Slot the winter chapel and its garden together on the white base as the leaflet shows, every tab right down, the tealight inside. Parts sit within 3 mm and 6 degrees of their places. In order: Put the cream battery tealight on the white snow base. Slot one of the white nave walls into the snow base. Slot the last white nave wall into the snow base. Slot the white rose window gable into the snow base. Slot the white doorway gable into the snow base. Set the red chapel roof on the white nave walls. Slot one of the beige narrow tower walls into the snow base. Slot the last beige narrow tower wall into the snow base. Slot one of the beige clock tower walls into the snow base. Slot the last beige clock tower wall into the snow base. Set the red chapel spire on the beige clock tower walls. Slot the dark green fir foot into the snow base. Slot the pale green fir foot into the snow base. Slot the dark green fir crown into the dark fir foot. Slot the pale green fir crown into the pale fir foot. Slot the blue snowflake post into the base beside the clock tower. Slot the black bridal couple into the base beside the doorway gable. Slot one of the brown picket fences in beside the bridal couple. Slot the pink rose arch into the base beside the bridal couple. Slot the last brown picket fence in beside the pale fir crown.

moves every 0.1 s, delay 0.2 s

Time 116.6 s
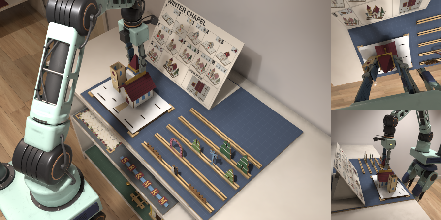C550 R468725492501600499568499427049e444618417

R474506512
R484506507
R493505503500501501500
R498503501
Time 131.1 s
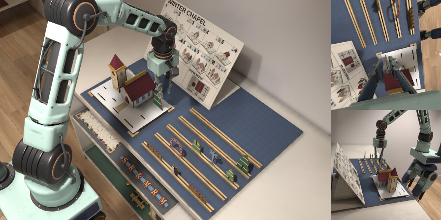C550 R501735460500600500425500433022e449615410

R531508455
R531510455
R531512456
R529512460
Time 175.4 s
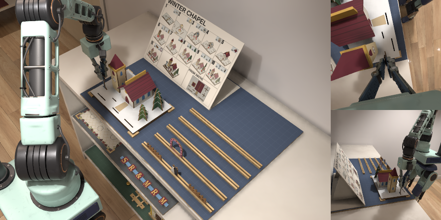C550 R435748500500600500425500433013e423627429

R501490500
R501480501
R498472499
R494469496500500500509
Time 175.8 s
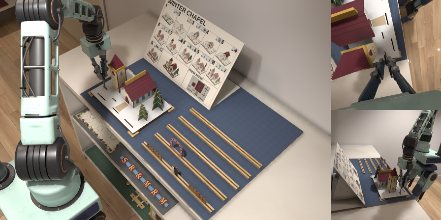C550 R436745500500600500425500434013e423625428

R492469490
R492474483
R497479477499500500500
R503484473
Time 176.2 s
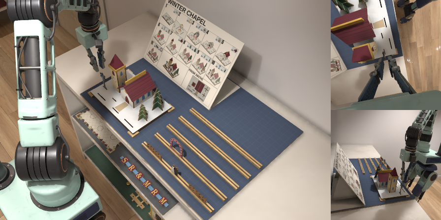C550 R433732496500600500425501434022e421617420

R509489470
R514493467
R520497465
R524500464
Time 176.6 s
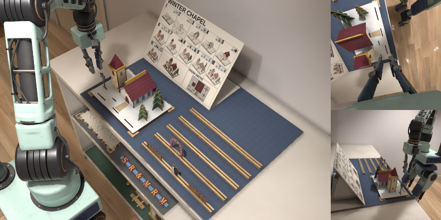C550 R435725484500600500425500434022e423609409

R527503462
R530505460
R533507460500499501500
R534508459
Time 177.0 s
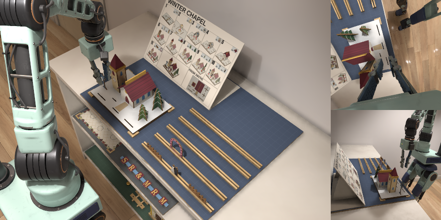C550 R446726468500600500425500434022e427604398

R535509459
R535511460
R535512461
R536512461500500500500
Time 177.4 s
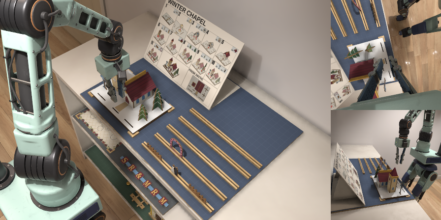C550 R461730449499600501426500433022e432601391

R536512461
R536513461
R535514462
R535514462
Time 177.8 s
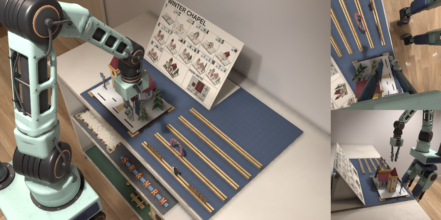C550 R477735432498600502426500433022e438601388

R533513464
R531513465
R529513467
R527512470499500499500
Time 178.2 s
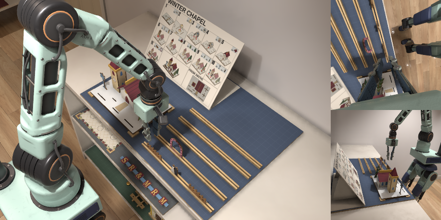C550 R491741416498600501426500433022e447603388

R523511474
R519510478499501499500
R514508483
R510506488
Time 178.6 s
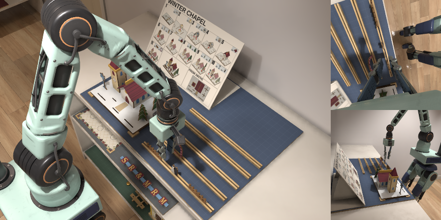C550 R502747403499600501426499433022e455606388

R505504494
R502501498500500499500
hold
hold
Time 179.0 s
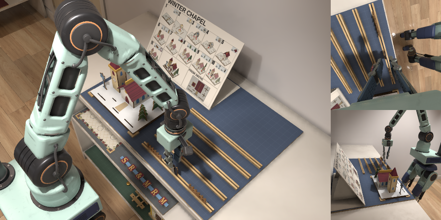C550 R506749399499600500425500433022e458607388

R500506500
R500511500499500499500
R500514500
R500514500
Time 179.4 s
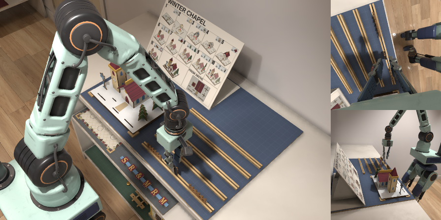C550 R506751399500600500425500433022e459608389

R500511500
R500507500
hold
hold
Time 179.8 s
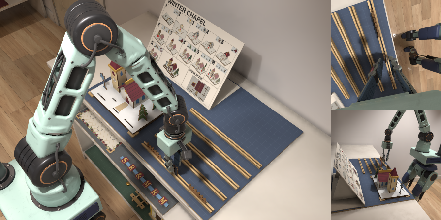C550 R506756399500600499425500433022e463610391

hold
R500500500500500500478
hold
hold
hold
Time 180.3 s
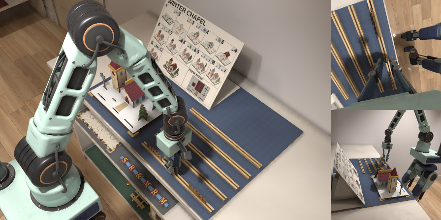C550 R506756399501600500425500433020e463610391

hold
hold
hold
hold
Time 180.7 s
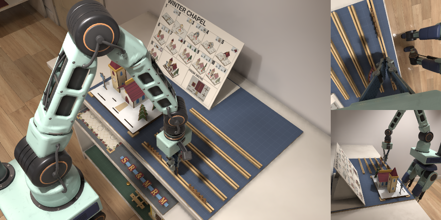C550 R506756399501600500425500433003e463610391

R500494500
R501485499
R499477501
R494473507
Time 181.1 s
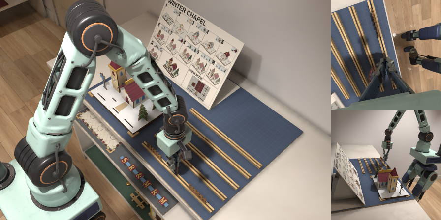C550 R506753399500600500425500433003e461609390

R487473515
R480476524
R474480532500501501500
R469485537
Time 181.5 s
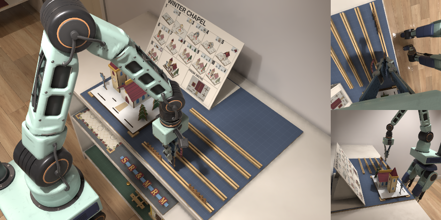C550 R501742405501600500425501433003e449603387

R466490540
R465494541
R465498542
R464501542501501500500
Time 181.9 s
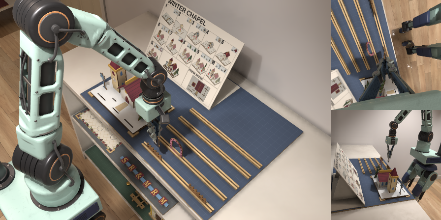C550 R487737422500600499425500434003e440601388

R464503541
R464504541
R465506542
R465508542
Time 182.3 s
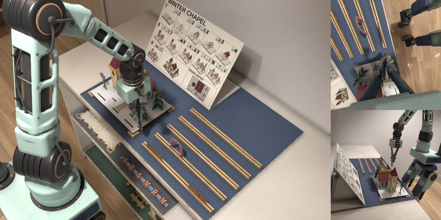C550 R471738440501600500424500435003e435603394

R467509542
R468510542
R469511543
R472512543501499501500
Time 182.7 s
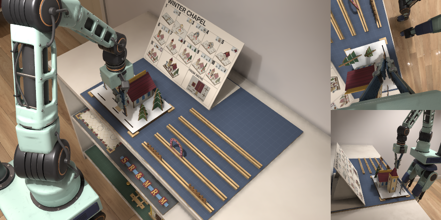C550 R457741459501600499424500435003e430608405

R477512541
R483512538
R489510530501499500500
R495507521
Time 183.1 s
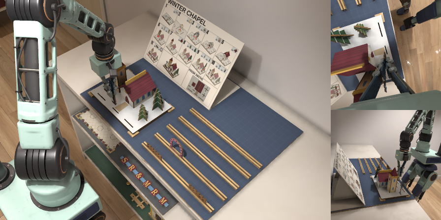C550 R446747477500600499425500434003e426616418

R499505512
R501504505
R501503500
hold
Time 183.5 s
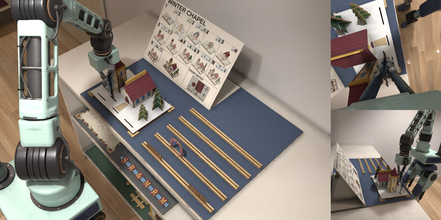C550 R445749483500600500425500433003e426620422

hold
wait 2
R501500501
R502500502
R503500502
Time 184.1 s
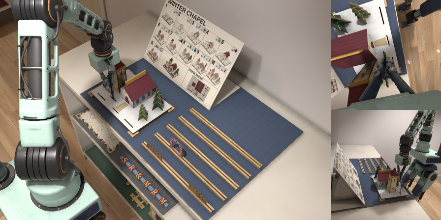C550 R445750483500600500425500433003e426620422

R502500502
R501502501
R500504501
R500506500
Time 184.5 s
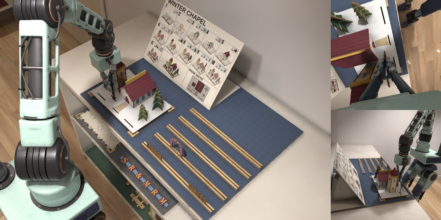C550 R446750484500600500425500433003e426620423

R500506500
R500506500
R500505500
R500505500
